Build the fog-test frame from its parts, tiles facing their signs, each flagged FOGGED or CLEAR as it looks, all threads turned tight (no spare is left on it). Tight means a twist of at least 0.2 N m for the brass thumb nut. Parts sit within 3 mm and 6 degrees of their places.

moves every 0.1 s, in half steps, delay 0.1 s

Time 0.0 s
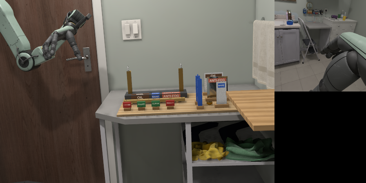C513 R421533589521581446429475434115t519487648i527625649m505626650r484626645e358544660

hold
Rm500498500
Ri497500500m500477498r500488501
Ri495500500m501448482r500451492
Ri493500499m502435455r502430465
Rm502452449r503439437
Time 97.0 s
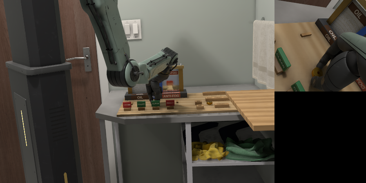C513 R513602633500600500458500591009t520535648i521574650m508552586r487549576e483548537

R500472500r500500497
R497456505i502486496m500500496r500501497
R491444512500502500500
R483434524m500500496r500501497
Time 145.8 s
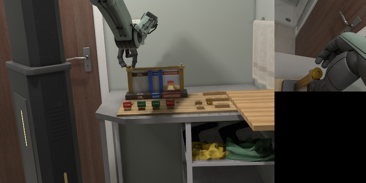C513 R484560678495600503416494554040t519526649i530586650m508586650r487548580e489517583

R500500500500490500500t500501500
Rt500501500
Rt500501500
Ri500501500
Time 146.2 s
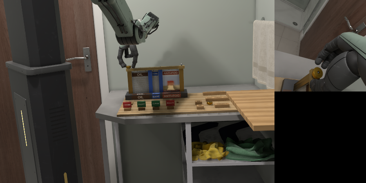C513 R484560678495600503412494546038t520527649i530584650m508585650r487548580e490514586

Rt500501500
Rt500501500
hold
R500502500t500504500i500497500m500497500
Rt500506500i500495500m500495500
hold
Rt500505500i500495500m500495500
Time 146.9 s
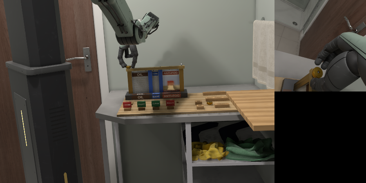C513 R484560678495600503412494546031t520531649i530581650m508581650r487548580e490514586

Rt500505500i500495500m500495500
Rt500505500i500495500m500495500
Rt500505500i500495500m500495500
Rt500506499i500495500m500495500
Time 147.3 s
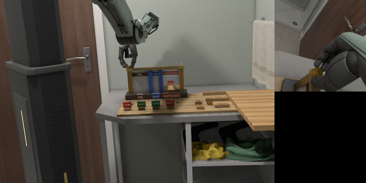C513 R484560678495600502412494546021t520535649i530576650m508576650r487548580e490514586

Rt500506498i500498499m500498499
Rt501518494i499493497m500493496r500501497
Rt503529489i498488495m499488494r500500496
Rt504533487i498485494m499486493
R498500501i498485495m499486494r500500497
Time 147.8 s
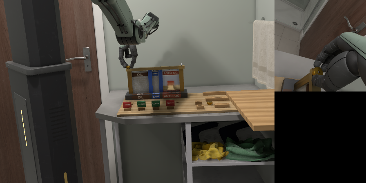C513 R484561678495600502412494546016t520539648i531573649m508574649r487548577e490514586

Rr500500497
Rr500500497
Rr500501497
Rr500501497
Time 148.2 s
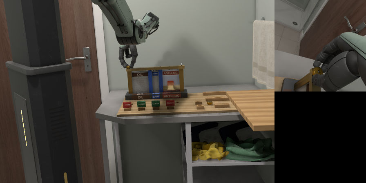C513 R484561678495600502412494547015t520539648i531573649m508573649r487548573e490514586

hold
Rr500501497
hold
hold
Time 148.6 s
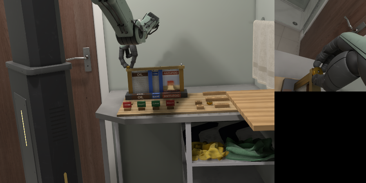C513 R484561678495600502412494547015t520539648i531573649m508573649r487550570e490514586

Rr500501498
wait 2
R498500501500514500500
R498500501500528500500
R496500501500534500500
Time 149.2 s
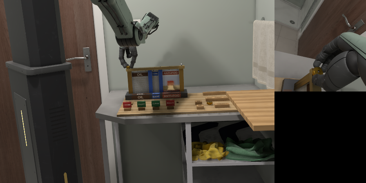C513 R484561678495600502415494553015t519539648i531573649m508573649r487551567e489516584

R498500501500536500500
R498500501500534500500
R499500504502534501500
R499500504502536501500t510531488r500501500
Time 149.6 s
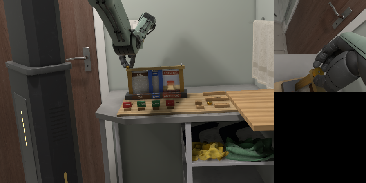C513 R484561677495600503431494573015t515539648i532571649m508574649r487551567e486524578

R499500502500534500500
R499500504501520498500
Rt512531488m499485493
hold
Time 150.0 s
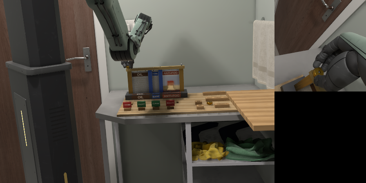C513 R483561677497600505446494584015t514539648i532571649m508574649r487552567e483529573

hold
R501500504501472498500t514531488i496487495
R501500504503442497500
R501500504502454499500
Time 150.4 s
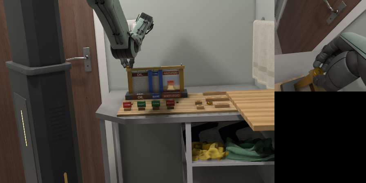C513 R484561677497600505433495574015t518539648i531572649m507573649r486552567e484527575

R499500502500482500500
hold
hold
Rt504520494i498490497m500493497
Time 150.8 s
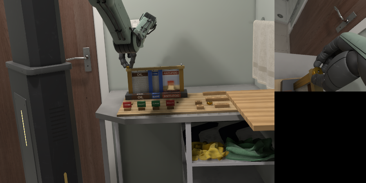C513 R484561678497600505423495564015t521539648i530573650m507572649r487552567e487522579

Rt501503499i500498499m500499499
Rt500499500i500501500m500501500
hold
Rt501500500i500501500m500501500
Rt501500500i500501500
Rt501497500i500504500m500504500
Rt500492500i500509500m501509500r500498505
Rt499488500i500512500m501513501r500499506
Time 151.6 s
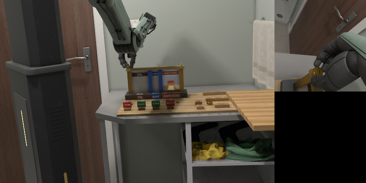C513 R484561678497600505423495564021t521536649i531576650m507575649r486552567e487522579

Rt499488500i500507500m501508501r500499506
Rt499491499r500499507
Rt499499500
Rt500503500r500498505
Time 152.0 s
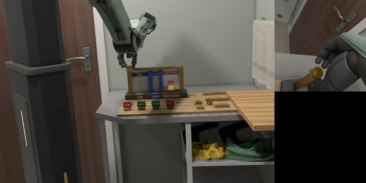C513 R484561678497600505423495564044t520523648i531586650m508586650r487550574e487522579

hold
Rt500503500
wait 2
Rt500502500i500498500m500497500
Rt500504500i500496500m500495500
